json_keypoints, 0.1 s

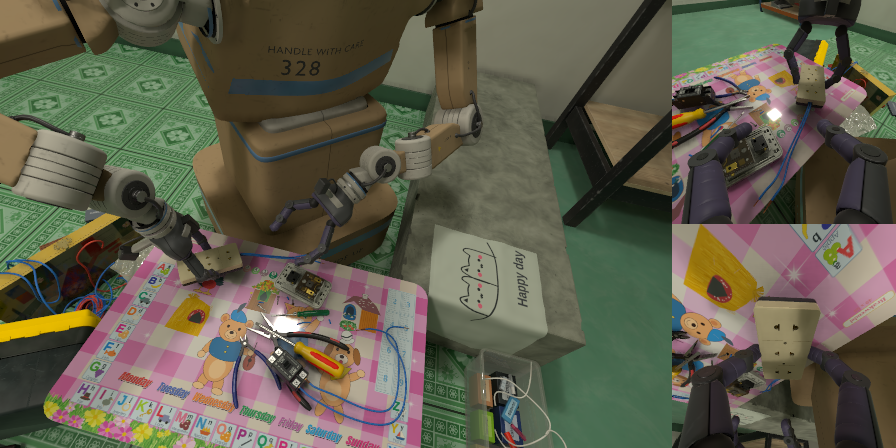R 248 -318 322, 4 33 -94, -99 12 0, 48, tips 0 -32 145, 0 33 146. L 302 -173 358, 3 -85 -52, -100 -7 7, 76, tips 0 47 146, 0 -46 146. Camera 638 -340 890, -48 40 -78, 53 84 11
{"right": {"points": [242.8, -357.0, 435.7, 281.4, -322.0, 322.4, 213.6, -313.5, 322.4], "thumb": [0.0, -32.3, 145.3], "index": [0.0, 32.7, 146.0]}, "left": {"points": [299.2, -70.4, 421.2, 254.5, -176.1, 361.7, 349.9, -169.3, 355.2], "thumb": [0.0, 46.8, 145.9], "index": [0.0, -45.7, 146.5]}}

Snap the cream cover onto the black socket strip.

{"right": {"points": [243.1, -357.4, 435.6, 274.4, -321.5, 322.2, 221.3, -314.9, 322.3], "thumb": [0.0, -7.6, 137.7], "index": [0.0, -3.8, 133.0]}, "left": {"points": [308.5, -42.8, 439.5, 270.5, -149.4, 376.8, 365.2, -134.7, 368.5], "thumb": [0.0, 47.4, 145.9], "index": [0.0, -45.7, 146.4]}}
